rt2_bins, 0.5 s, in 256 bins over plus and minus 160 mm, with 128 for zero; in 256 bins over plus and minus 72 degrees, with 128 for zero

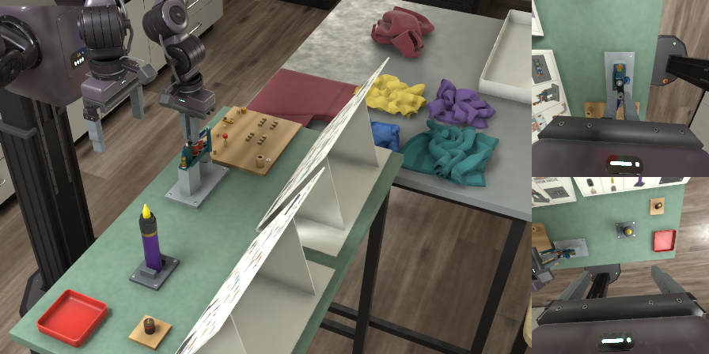R 441 -289 328, 0 0 -100, 0 -100 0, 110. L 437 -46 156, -1 1 -100, -100 6 1, 10. Base. Camera 1134 -1083 1047, -34 69 -63, 90 44 0

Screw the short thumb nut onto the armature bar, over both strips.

0 128 128 128 128 128 128 0 129 128 128 127 128 22 238 128 128 128
